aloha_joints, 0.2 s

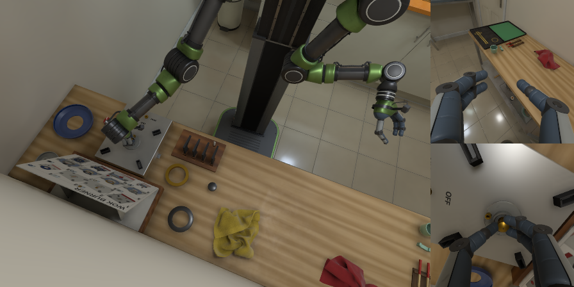R joints 27 31 50 -32 -105 -54, 517 -506 90, 1 -1 -100, 90 43 1, 9, tips 0 -14 145, 12 11 145, -12 13 145. L joints 94 -26 137 65 -98 43, 239 517 310, 53 63 -57, 76 -65 0, 50, tips 0 34 145, 12 -33 147, -12 -33 147. Torso joints 814. Base. Camera 864 -29 1190, -38 -9 -92, -32 95 4
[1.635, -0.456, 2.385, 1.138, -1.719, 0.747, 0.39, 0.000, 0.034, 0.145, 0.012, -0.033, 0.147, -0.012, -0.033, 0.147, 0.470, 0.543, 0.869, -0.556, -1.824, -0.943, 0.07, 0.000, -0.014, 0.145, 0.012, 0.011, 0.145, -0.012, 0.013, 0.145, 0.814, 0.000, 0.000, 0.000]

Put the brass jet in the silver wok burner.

[1.631, -0.457, 2.387, 1.136, -1.716, 0.749, 0.39, 0.000, 0.034, 0.145, 0.012, -0.033, 0.146, -0.012, -0.033, 0.146, 0.524, 0.685, 0.617, -0.256, -1.952, -0.376, 0.00, 0.000, 0.001, 0.139, 0.012, 0.002, 0.142, -0.012, 0.001, 0.140, 0.814, 0.000, 0.000, 0.000]
